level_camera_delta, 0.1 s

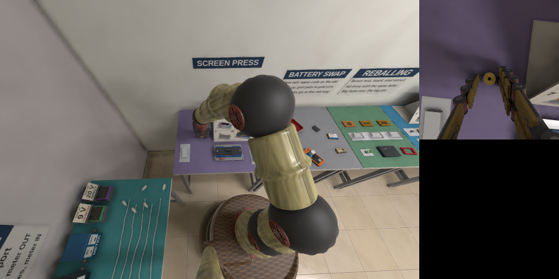R -47 769 514, -4 96 28, 98 -1 18, 38. Camera 1504, 0 85 53, 100 0 0

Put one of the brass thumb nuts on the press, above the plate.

R500502500500500500480
